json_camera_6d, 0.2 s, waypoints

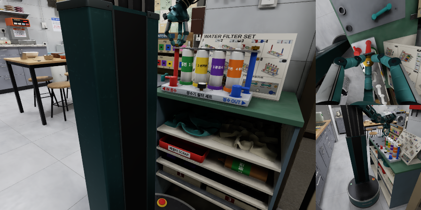R 90 -290 809, -2 94 35, 99 -4 16, 19, tips 0 -17 150, 14 8 151, -18 10 152. Base. Camera 983, 2 -94 -35
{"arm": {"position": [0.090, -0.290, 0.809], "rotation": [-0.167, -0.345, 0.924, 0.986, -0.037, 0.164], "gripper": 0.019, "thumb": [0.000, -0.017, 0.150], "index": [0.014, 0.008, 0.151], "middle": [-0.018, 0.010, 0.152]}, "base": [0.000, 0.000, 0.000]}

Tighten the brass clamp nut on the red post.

{"arm": {"position": [0.091, -0.289, 0.808], "rotation": [-0.164, -0.344, 0.925, 0.986, -0.037, 0.161], "gripper": 0.006, "thumb": [0.000, -0.014, 0.149], "index": [0.010, 0.006, 0.150], "middle": [-0.014, 0.008, 0.151]}, "base": [0.000, 0.000, 0.000]}
